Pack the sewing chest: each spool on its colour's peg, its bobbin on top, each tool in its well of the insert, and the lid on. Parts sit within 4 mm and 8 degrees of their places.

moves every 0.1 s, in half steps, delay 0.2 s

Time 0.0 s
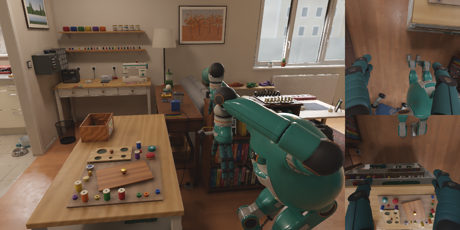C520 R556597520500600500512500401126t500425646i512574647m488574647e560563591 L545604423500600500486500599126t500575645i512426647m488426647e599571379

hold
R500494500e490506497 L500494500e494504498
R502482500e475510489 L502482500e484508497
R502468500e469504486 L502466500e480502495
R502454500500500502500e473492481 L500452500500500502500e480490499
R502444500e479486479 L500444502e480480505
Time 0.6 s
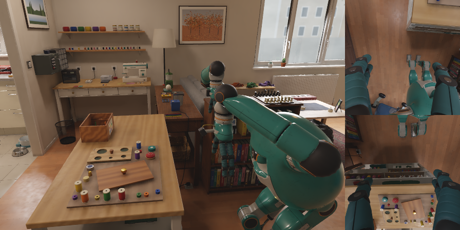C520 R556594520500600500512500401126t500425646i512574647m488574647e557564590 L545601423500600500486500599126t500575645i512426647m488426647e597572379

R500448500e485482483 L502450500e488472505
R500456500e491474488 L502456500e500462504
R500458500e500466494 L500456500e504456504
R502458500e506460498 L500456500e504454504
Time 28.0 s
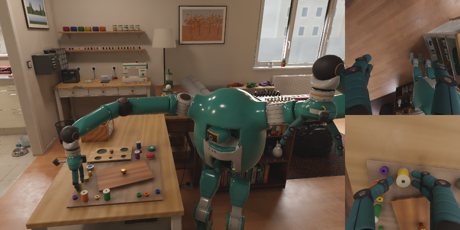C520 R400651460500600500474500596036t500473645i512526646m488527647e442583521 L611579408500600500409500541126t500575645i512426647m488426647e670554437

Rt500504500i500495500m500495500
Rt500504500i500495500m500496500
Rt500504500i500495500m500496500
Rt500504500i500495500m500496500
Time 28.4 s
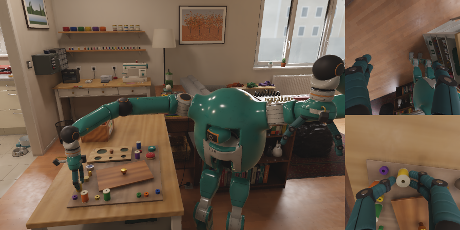C520 R400651460500600500474500596027t500477645i512521646m488521646e442583521 L611579408500600500409500541126t500575645i512426647m488426647e670554437

Rt500499500i500501500m500496500
Rm500496500
Rt500503499i500497499m500499500
Rt500508498i500493498m500498499
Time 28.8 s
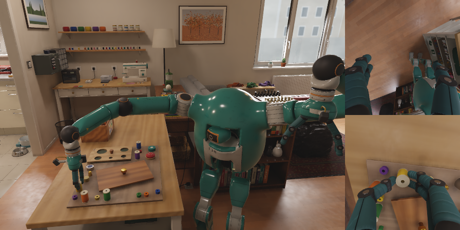C520 R400651460500600500474500596022t500478645i512519647m488516647e442583521 L611579408500600500409500541126t500575645i512426647m488426647e670554437

hold
R500498500t500508498m500496498
R499484502i500493498m500495498
R496466507
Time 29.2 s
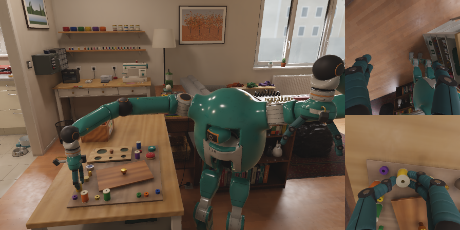C520 R400651460500600500474500596020t500480645i512518647m488516646e442583521 L611579408500600500409500541126t500575645i512426647m488426647e670554437

R486458531
R473458559t500508497
R462458585
R456458598i500492498m500495498
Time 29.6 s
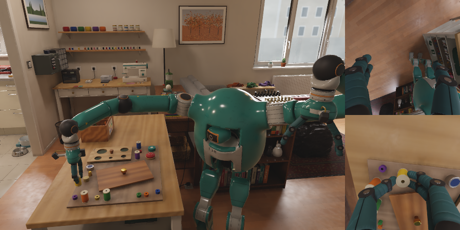C520 R398644464500600500474500596019t500480645i512518647m488516646e441580523 L611579408500600500409500541126t500575645i512426647m488426647e670554437

R455460604
R454460605t500508497m500494498
R451460606
R451460606500502500500t500509497
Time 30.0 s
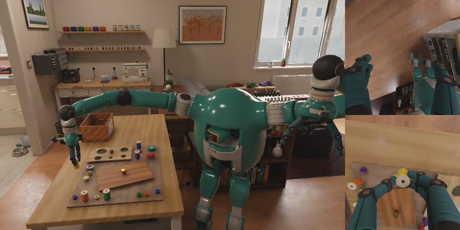C520 R389635485500600500474500596019t500481645i512518647m488516646e439575538 L611579408500600500409500541126t500575645i512426647m488426647e670554437

R452460604i500491497
R454460601
R461464591
R466470578m500493498
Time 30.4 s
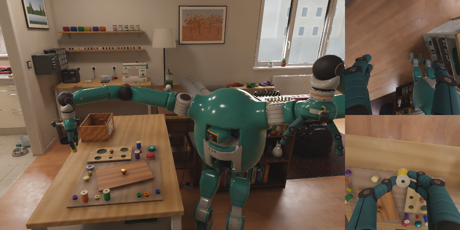C520 R378626508500600500475500597019t500481645i512518647m488516646e440571550 L611579408500600500409500541126t500575645i512426647m488426647e670554437

R473478559t500510497
R480484540
R490492520
hold
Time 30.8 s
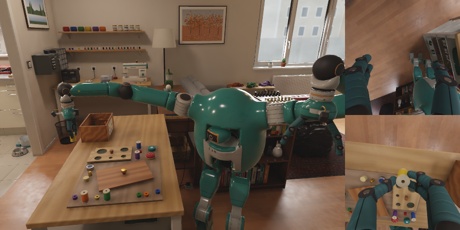C520 R372620524500600499475501597019t500481645i512518647m488516646e440570552 L611579408500600500409500541126t500575645i512426647m488426647e670554437

hold
hold
B497498498
B490493494
B480486488
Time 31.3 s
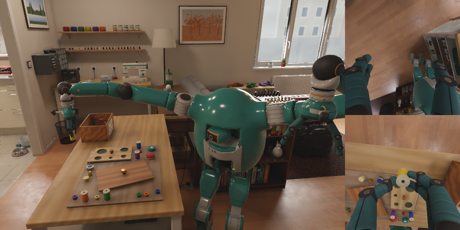C520 R371619525500600500475500597019t500481645i512518647m488516646e440570552 L611579408500600500409500541126t500575645i512426647m488426647e670554437

B469479481
B461474476
B456470473
B453468472
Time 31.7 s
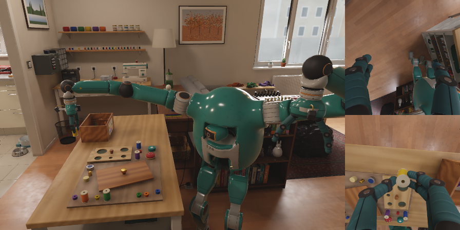C520 R369619541500600500478500598019t500481645i512518647m488516646e439570566 L605579415500600501410500544126t500575645i512426647m488426647e665554444

B454469472
B457471474
B463475477
B471480482
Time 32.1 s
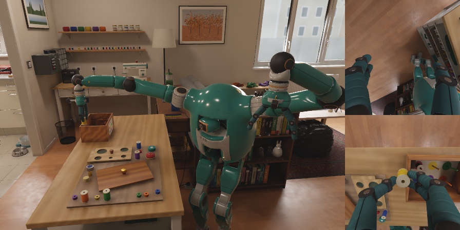C520 R366619583500600500486500599019t500481645i512518647m488516646e438570601 L591579439500600500414500551126t500575645i512426647m488426647e653554461

B481487487
B491494494
hold
hold
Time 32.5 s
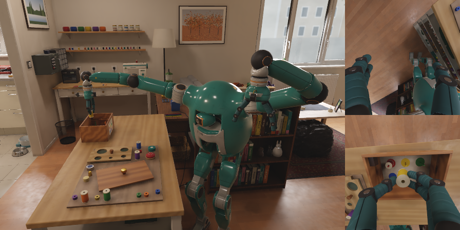C520 R367619612500600499492501600019t500481645i512518647m488516646e439570625 L582578455500600500417500556126t500575645i512426647m488426647e646554473

hold
hold
hold
hold
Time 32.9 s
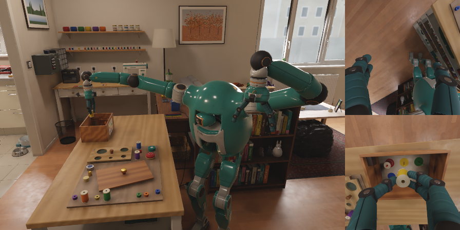C520 R367619611500600500492500600019t500481645i512518647m488516646e439570626 L582579454500600500417500556126t500575645i512426647m488426647e646554473

Ri500490497
hold
hold
R499516502
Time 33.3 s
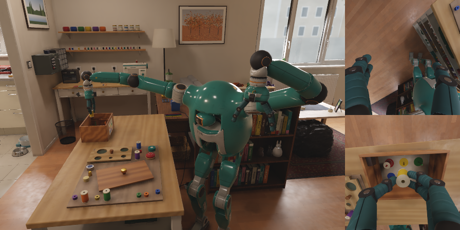C520 R367619612500600500492500600019t500481645i512518647m488516646e439570626 L582579454500600500417500556126t500575645i512426647m488426647e646554473

R498534506501500503500
R496546505
R497550503499500502500
R499548502499500502500
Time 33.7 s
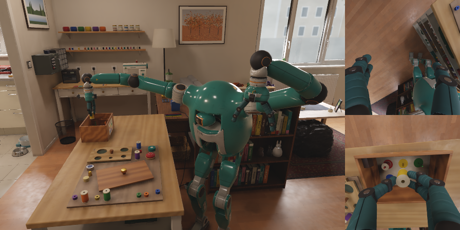C520 R366624613499600500492500600019t500481645i512518647m488516646e440571627 L582579454500600500417500556126t500575645i512426647m488426647e646554473

R499540502
R500532500
R500526500
R500522500
